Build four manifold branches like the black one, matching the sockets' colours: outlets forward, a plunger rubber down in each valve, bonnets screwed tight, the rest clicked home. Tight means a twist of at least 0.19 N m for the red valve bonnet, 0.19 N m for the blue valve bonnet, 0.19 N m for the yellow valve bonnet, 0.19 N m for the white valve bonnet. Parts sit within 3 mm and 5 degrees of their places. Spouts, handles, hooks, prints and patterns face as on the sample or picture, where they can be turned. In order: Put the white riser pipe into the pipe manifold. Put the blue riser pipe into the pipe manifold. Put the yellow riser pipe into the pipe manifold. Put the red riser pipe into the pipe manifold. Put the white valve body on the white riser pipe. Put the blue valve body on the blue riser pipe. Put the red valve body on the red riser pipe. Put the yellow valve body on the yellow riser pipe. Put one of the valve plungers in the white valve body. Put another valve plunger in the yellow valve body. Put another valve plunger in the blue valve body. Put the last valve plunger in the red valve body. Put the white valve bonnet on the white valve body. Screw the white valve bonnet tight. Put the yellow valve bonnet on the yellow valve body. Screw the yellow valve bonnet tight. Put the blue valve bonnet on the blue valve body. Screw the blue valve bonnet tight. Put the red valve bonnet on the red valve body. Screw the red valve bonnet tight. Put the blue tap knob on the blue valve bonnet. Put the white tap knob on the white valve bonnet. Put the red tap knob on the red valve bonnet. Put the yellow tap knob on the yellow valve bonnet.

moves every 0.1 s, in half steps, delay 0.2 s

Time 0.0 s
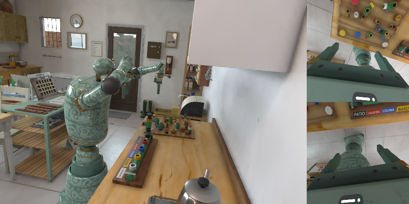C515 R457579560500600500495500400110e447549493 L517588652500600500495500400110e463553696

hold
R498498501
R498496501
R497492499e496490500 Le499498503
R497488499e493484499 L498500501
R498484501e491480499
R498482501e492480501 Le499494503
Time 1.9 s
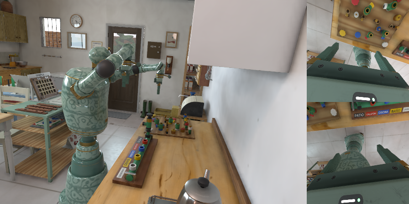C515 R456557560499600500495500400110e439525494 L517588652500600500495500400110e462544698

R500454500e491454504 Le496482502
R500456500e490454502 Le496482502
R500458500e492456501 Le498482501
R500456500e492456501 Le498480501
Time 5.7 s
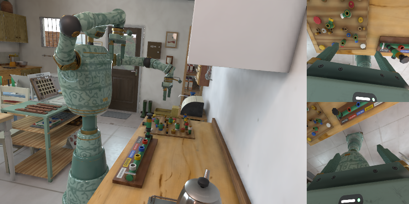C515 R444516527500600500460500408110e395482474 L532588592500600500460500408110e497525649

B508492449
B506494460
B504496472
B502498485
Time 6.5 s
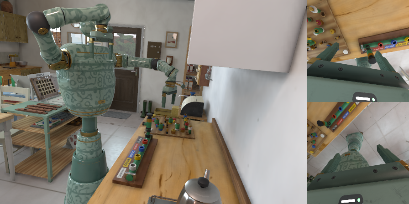C515 R429516510500600500441500420110e373482469 L530588553500600500441500419110e508525620

B510498448
B512497439
B514497433
B515497429
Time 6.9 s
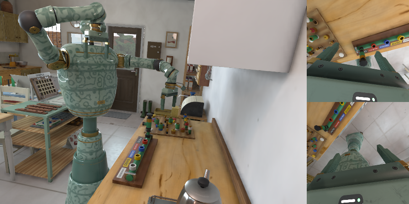C515 R422516502500600500430500428110e358482470 L528588531500600500430500428110e515525598

B515497427
B514497429
B513497432
B513497438
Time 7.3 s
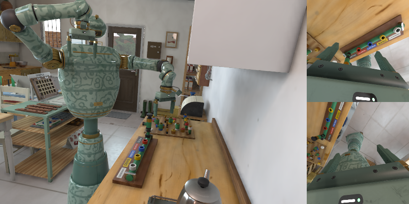C515 R407516491500600501416500445110e337482474 L517588497500600500417500445110e519525565

B511497447
B509498457
B506499470
B503499484
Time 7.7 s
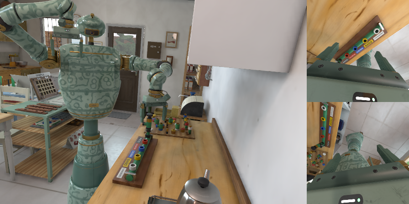C515 R393516485500600501408500461110e323482480 L502588471500600501408501461110e517525540

hold
hold
hold
hold
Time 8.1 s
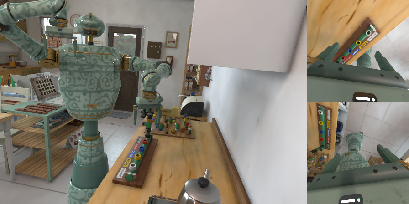C515 R389516484500600501406500465110e320482482 L497588466500600500406501465110e516525535

hold
hold
hold
hold
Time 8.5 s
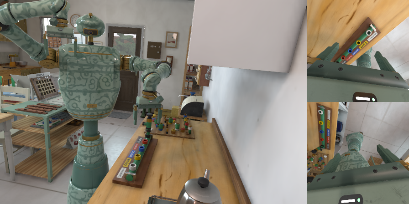C515 R389516484500600501406500465110e320482482 L498588466500600500406500465110e516525536

hold
hold
L519508531500500500460
L540516561500500500460
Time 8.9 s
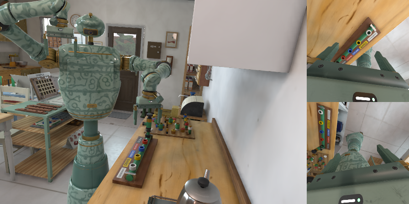C515 R389516484500600501406500465110e320482482 L498588466500600500406500465110e516525536

L553522577500500500460
L559524586500500500461
L558526589
L557524587
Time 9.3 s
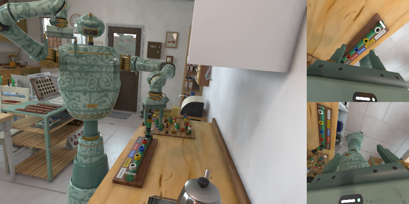C515 R389516485500600501406500465110e320482482 L509593482501600500406501465040e526527551

L559524586
L560526588
L558526589
L559524586
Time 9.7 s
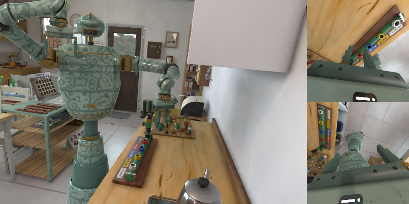C515 R389516484500600501406500465110e320482482 L521598501500600500406500465032e532529571

L559524586
L559526586500500500500
L557526587
L557524587
